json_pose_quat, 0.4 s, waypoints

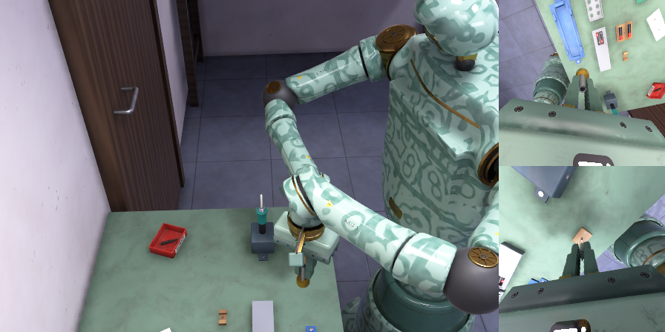R 364 -29 869, 1 0 -100, -83 -56 0, 8. L 456 182 1072, 0 0 -100, 69 -72 1, 11. Base. Camera 714 791 1932, -19 -72 -67, -96 28 -4
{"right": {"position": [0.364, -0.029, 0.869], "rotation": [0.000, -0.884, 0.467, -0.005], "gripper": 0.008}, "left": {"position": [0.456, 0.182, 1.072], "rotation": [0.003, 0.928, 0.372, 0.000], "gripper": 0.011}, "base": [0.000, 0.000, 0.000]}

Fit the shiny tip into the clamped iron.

{"right": {"position": [0.378, -0.044, 1.004], "rotation": [0.000, -0.884, 0.468, -0.005], "gripper": 0.000}, "left": {"gripper": 0.000}}
